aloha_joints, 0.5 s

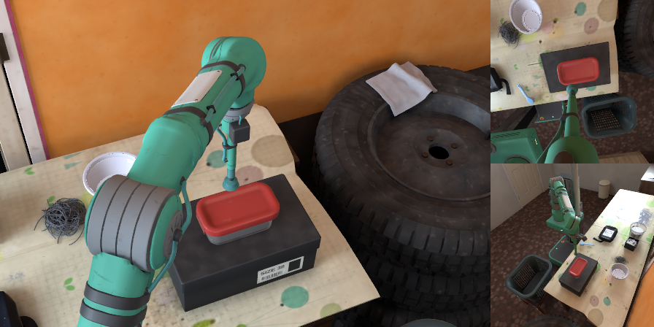R joints -49 34 -1 70 -27 91 -68, 475 481 301, 0 0 -100, 100 0 0, 40. Torso joints 539. Camera 129 -329 1356, 28 60 -75, 92 -39 3
[-0.858, 0.592, -0.012, 1.228, -0.469, 1.588, -1.182, 1.00, 0.539]

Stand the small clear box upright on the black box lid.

[-0.857, 0.592, -0.014, 1.225, -0.475, 1.600, -1.187, 1.00, 0.539]
